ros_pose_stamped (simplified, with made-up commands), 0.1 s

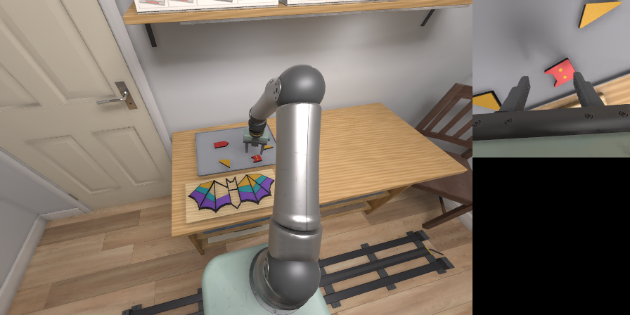R 568 -97 58, -1 0 -100, -38 -93 0, 63. Base. Head -14 50. Camera 7 132 726, 62 -15 -77, -23 -97 0
pose: {position: {x: 0.5681, y: -0.0970, z: 0.0584}, orientation: {x: 0.981, y: -0.193, z: -0.003, w: 0.001}}
gripper: {position: 0.0633}
base: {forward: 0.0000, left: 0.0000, turn_left: 0.000}
head: {pan: -0.237, tilt: 0.876}

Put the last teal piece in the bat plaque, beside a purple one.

pose: {position: {x: 0.6093, y: -0.1374, z: 0.0587}, orientation: {x: 0.996, y: -0.091, z: -0.001, w: 0.001}}
base: {forward: 0.0000, left: -0.0001, turn_left: 0.000}
